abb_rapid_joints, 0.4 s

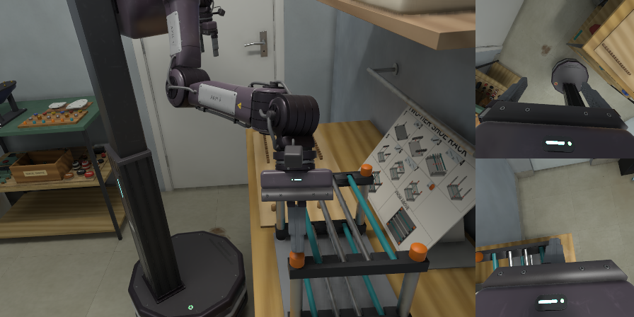R joints -15 15 85 84 18 -76 28, -47 -756 237, -30 -38 -87, -79 62 0, 0. L joints 105 61 -118 125 -73 -2 152, 371 243 333, 0 0 -100, 0 -100 0, 110. Torso joints 946. Base. Camera -328 -1053 634, 46 74 -49, 82 -56 -8
T_ROB_R: MoveAbsJ [-15.0,14.6,85.1,83.8,17.6,-75.6,28.2], vmax, fine, tool0;
T_ROB_R: g_MoveTo 0.0;
T_ROB_L: MoveAbsJ [105.1,60.9,-118.3,124.7,-73.5,-2.4,151.8], vmax, fine, tool0;
T_ROB_L: g_MoveTo 110.0;
Set_torso [946.0];
Set_base [0.0,0.0,0.0];

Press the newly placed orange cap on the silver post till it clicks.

T_ROB_R: MoveAbsJ [-14.6,14.4,85.0,82.9,17.6,-74.5,28.3], vmax, fine, tool0;
T_ROB_R: g_MoveTo 0.2;
Set_base [0.0,-0.1,0.0];
